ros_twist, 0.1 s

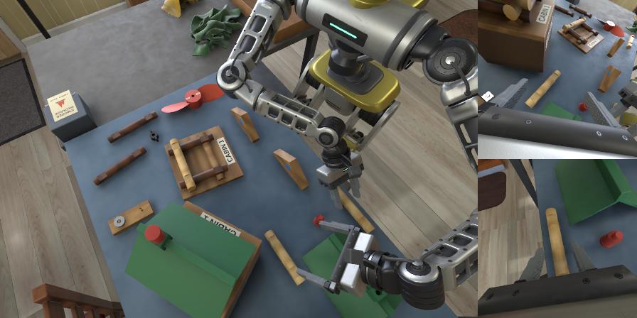R 290 246 29, 14 61 -78, 98 -22 0, 52. L 483 267 119, 20 -74 -64, -97 -26 0, 110. Base. Camera 673 261 771, -31 -37 -88, -72 69 -4

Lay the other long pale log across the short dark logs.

right_twist: {linear: {x: 0.000, y: 0.013, z: -0.030}, angular: {x: 0.00, y: 0.00, z: 0.00}}
right_gripper: {position: 0.052}
left_twist: {linear: {x: 0.000, y: 0.000, z: 0.000}, angular: {x: 0.00, y: 0.00, z: 0.00}}
left_gripper: {position: 0.110}
cmd_vel: {linear: {x: 0.000, y: 0.000}, angular: {z: 0.00}}
